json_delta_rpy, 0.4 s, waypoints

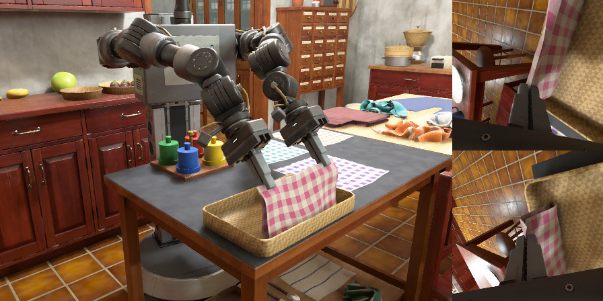R 846 -127 119, 63 17 -76, -73 -19 -65, 2. L 797 56 121, 63 17 -76, -73 -20 -65, 2. Base. Camera 1455 -517 418, -86 42 -30, 44 90 -1

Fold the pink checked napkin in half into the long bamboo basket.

{"right": {"position": {"x": -23.3, "y": -6.2, "z": -18.4}, "rotation": {"roll": -1.2, "pitch": 3.8, "yaw": 0.0}, "grip": 0.04}, "left": {"position": {"x": -23.4, "y": -5.9, "z": -18.7}, "rotation": {"roll": -1.1, "pitch": 3.6, "yaw": 0.0}, "grip": 0.03}, "base": {"forward": 0.7, "left": 0.0, "turn_left": -0.1}}
